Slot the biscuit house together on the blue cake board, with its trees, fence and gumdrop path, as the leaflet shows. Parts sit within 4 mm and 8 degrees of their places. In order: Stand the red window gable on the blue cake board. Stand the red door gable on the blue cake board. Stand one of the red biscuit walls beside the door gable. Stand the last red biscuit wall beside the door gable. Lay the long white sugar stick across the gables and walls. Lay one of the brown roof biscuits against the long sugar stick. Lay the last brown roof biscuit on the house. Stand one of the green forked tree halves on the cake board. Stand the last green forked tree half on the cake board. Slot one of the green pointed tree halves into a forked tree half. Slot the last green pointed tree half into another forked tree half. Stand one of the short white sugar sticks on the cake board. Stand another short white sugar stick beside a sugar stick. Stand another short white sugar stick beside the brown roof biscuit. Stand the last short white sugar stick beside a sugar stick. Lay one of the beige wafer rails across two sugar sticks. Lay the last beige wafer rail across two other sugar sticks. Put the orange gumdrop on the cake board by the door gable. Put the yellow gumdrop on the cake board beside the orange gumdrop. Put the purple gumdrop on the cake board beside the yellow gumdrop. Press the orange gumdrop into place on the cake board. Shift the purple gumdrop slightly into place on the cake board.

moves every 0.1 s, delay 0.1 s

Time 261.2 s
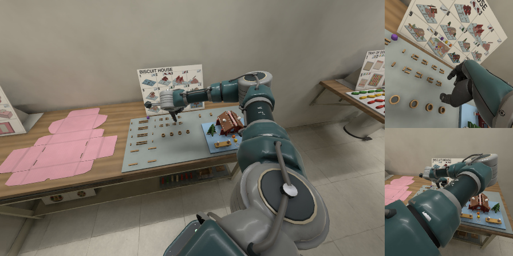C549 R471633386510599503491498600025t515519625i515575625m506543574r490540566l478539560e545560343 E457549

R447507521500480499500
R446507521500479499500
R447507521501479499500
R448508521501480499500e449509497
R450509520500480499500
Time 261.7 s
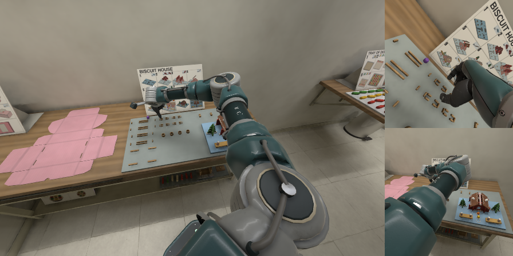C549 R444637397511599505457500590025t515519625i515575625m506543574r490540566l478539560e522564343 E457549

R455512518500482499500
R464515514501486500500
R477517509501491500500
R488516505501495501500
R497511502
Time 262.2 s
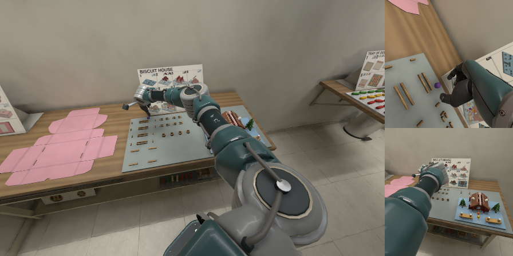C549 R425645404512599507436502576025t515519625i515575625m506543574r490540566l478539560e502572338 E457549

hold
R501499499501500500500
hold
hold
R501504498t500507500i500496500
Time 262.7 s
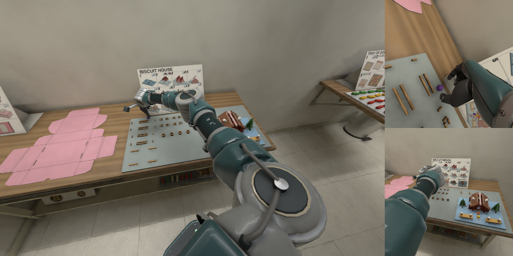C549 R424647405511599508435501576025t515519625i515575625m506543574r490540566l478539560e501573337 E457549

R502509497
R502513497t500507500i500495500
R501512497t500506500i500495500
R500509498t500505500
R501505498t500505500i500495500
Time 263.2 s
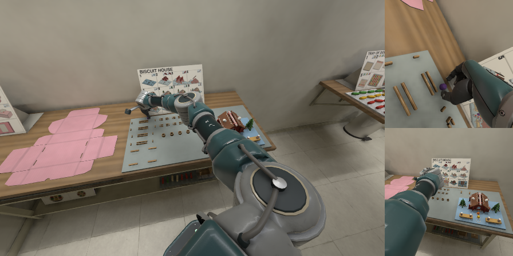C549 R425652405511599508435501576013t516528625i515569625m506543574r490540566l478539560e499576336 E457549

R501502498500500500500t500505500i500495500
Rt500505500i500495500
Rt499505500i500495500
Rt499505500i500495500
Rt500504499i500496499l501500499
